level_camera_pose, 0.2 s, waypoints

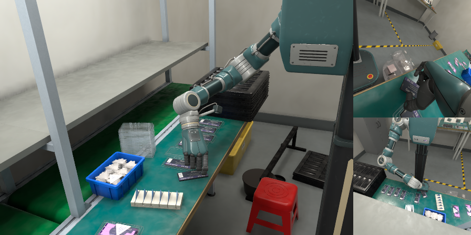R 44 579 837, 0 100 0, 18 0 -98, 30, tips 16 16 107, 16 78 107, 6 43 74, -10 40 66, -21 39 59. Base. Camera 598, -2 42 91, 100 6 0
R511645459500600500518500402030t500500500i500500500m500500500r500500500l500500500 B500500500

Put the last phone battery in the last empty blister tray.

R511646459500600500518500402030t500499501i500500501r500500499
